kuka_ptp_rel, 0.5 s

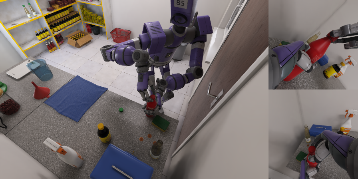R joints 9 81 38 132 64 -75 93, 468 -342 1077, 37 42 -83, 72 -70 -3, 36, tips 15 21 124, 23 73 125, 6 72 125, -10 40 66. L joints 78 -15 -85 74 -30 -46 164, 476 -375 967, 19 -97 -14, -98 -19 0, 7, tips 16 -34 121, 21 -62 122, 2 -49 122, -12 -57 120. Torso joints 408. Camera 841 -563 1632, -62 20 -76, 30 95 0

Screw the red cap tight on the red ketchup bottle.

R: PTP_REL {A1 0.17, A2 2.61, A3 -0.94, A4 -1.63, A5 1.85, A6 0.14, A7 2.37}
R: GRIP(22.2)
R: SET_thumb({thumb_x -0.2, thumb_y 3.3, thumb_z 0.0})
R: SET_index({index_x 0.0, index_y -6.0, index_z 0.0})
R: SET_middle({middle_x 0.0, middle_y -7.8, middle_z 0.0})
L: GRIP(0.0)
L: SET_thumb({thumb_x -0.6, thumb_y 0.1, thumb_z -0.9})
L: SET_middle({middle_x -0.2, middle_y 1.0, middle_z -0.9})
